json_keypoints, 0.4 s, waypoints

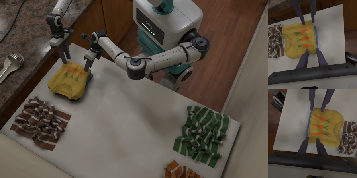R 520 -303 893, 16 29 -94, 84 47 29, 34. L 450 -176 892, 38 -12 -92, -84 -46 -29, 34. Base. Camera 699 575 2121, -27 -34 -90, -78 62 0
{"right": {"points": [500.6, -338.3, 1005.8, 497.9, -315.9, 885.0, 542.8, -290.8, 900.5]}, "left": {"points": [404.2, -162.0, 1001.4, 428.0, -188.5, 883.7, 472.8, -163.6, 899.3]}, "base": [0.0, 0.0, 0.000]}

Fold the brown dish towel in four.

{"right": {"points": [499.3, -339.5, 1027.8, 496.4, -317.1, 906.9, 541.3, -292.0, 922.4]}, "left": {"points": [401.7, -161.1, 1023.5, 425.4, -187.5, 905.8, 470.2, -162.7, 921.4]}, "base": [-0.1, 0.0, 0.000]}
